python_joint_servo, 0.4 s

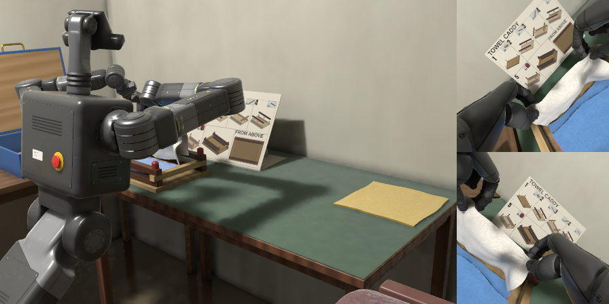R joints 108 6 -93 104 -132 89 -86, 508 96 915, 22 2 -97, 97 10 22, 0, tips 18 43 122, 24 59 125, 6 58 125, -10 43 56, -22 41 51. L joints 106 69 -86 115 76 -67 35, 514 283 921, 0 0 -100, -97 24 0, 0, tips 16 -42 123, 24 -58 125, 6 -56 125, -10 -43 56, -22 -42 51. Torso joints 182. Base. Camera -670 -1135 1349, 73 62 -29, 64 -77 -3
right.servo_j([1.883, 0.104, -1.619, 1.812, -2.309, 1.549, -1.502])
right.gripper.move(0.000)
right.move_thumb(0.018, 0.043, 0.122)
right.move_index(0.024, 0.059, 0.125)
right.move_middle(0.006, 0.058, 0.125)
right.move_ring(-0.010, 0.043, 0.056)
right.move_little(-0.022, 0.041, 0.051)
left.servo_j([1.852, 1.205, -1.496, 1.999, 1.329, -1.173, 0.603])
left.gripper.move(0.000)
left.move_thumb(0.016, -0.042, 0.123)
left.move_index(0.024, -0.058, 0.125)
left.move_middle(0.006, -0.056, 0.125)
left.move_ring(-0.010, -0.043, 0.056)
left.move_little(-0.022, -0.042, 0.051)
torso.move(0.182)
base.move(0.000, 0.000, 0.000)

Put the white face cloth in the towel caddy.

right.servo_j([1.863, 0.100, -1.640, 1.792, -2.335, 1.525, -1.501])
right.move_thumb(0.019, 0.065, 0.112)
right.move_index(0.021, 0.045, 0.119)
right.move_middle(0.005, 0.045, 0.118)
right.move_ring(-0.011, 0.043, 0.056)
right.move_little(-0.021, 0.041, 0.051)
left.servo_j([1.827, 1.210, -1.505, 2.000, 1.306, -1.146, 0.605])
left.move_thumb(0.018, -0.066, 0.111)
left.move_index(0.021, -0.043, 0.119)
left.move_middle(0.005, -0.043, 0.118)
